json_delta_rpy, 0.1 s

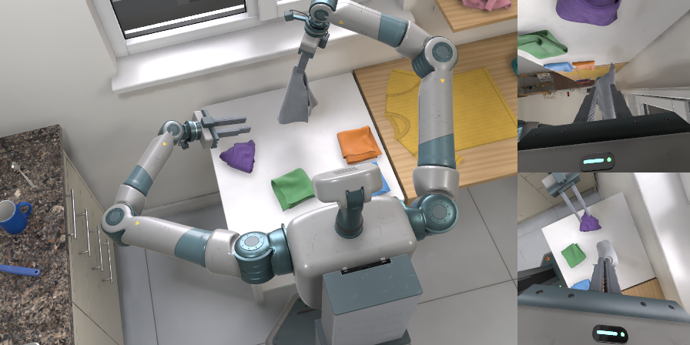R 644 -35 1175, 7 24 -97, 86 -51 -6, 3. L 629 170 975, 14 -92 -36, 99 15 0, 32. Base. Camera -530 254 2536, 52 -5 -85, -22 -97 -8

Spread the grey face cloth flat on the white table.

{"right": {"position": {"x": -0.1, "y": -0.2, "z": 1.3}, "rotation": {"roll": -0.3, "pitch": 0.5, "yaw": -3.7}, "grip": 0.03}, "left": {"position": {"x": 0.6, "y": -1.1, "z": -0.1}}}
